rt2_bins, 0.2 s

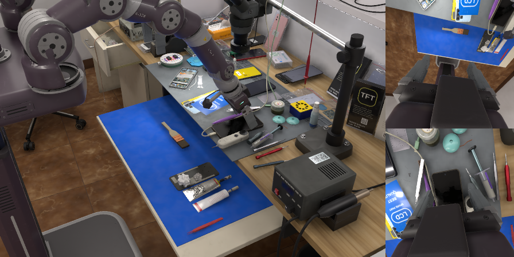R 623 -178 40, 42 -2 -91, -4 -100 0, 86. L 411 48 263, 0 0 -100, 0 -100 0, 94. Camera -45 -1130 854, 36 72 -60, 89 -46 -3

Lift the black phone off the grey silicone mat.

0 128 128 124 129 127 128 21 128 128 128 128 128 128 0
